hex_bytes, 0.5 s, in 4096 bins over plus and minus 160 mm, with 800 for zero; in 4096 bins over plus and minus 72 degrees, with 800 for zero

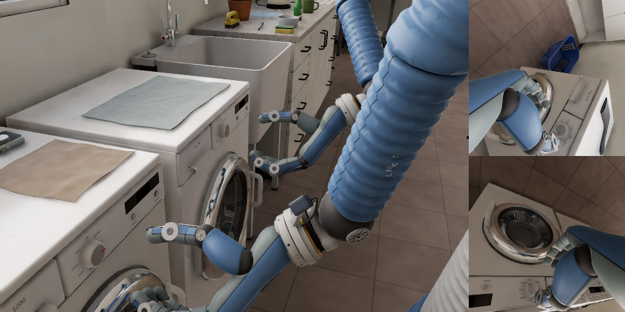R 79 473 1042, -94 0 34, -16 88 -44, 73, tips 26 25 198, 36 125 200, 7 124 199, -22 125 194. L -127 466 523, -94 0 34, 18 -84 52, 74, tips 26 -25 198, 37 -124 200, 7 -124 200, -22 -125 194. Camera 1137, 0 45 89, 100 0 0

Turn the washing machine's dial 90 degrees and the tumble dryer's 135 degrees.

done
